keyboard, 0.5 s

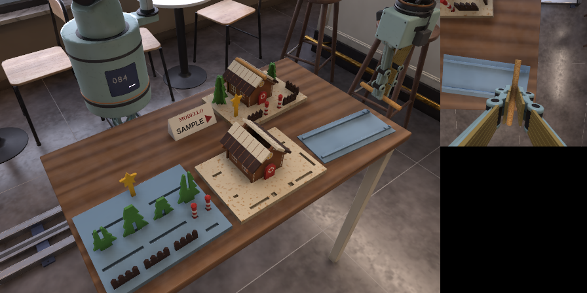R 475 586 833, 1 100 0, 88 -1 47, 13. Base. Camera 723, -1 70 71, 100 1 0

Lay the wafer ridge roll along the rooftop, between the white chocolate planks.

> a101 r15 s45 q2 x1
